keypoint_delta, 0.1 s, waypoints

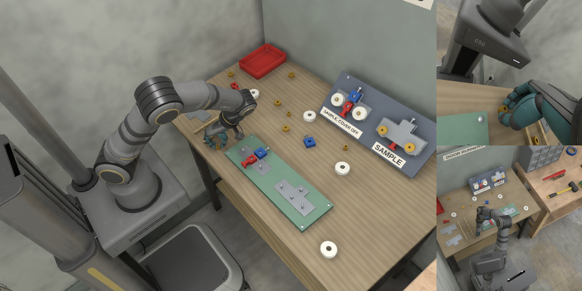R -152 872 708, 0 100 0, -99 0 16, 16, tips 14 27 103, 18 54 104, 3 57 105. Base. Camera 891, -13 77 62, 99 17 0

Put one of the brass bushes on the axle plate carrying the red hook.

R500504500511500498489500502t500492501i500505501m500503500 B500500500
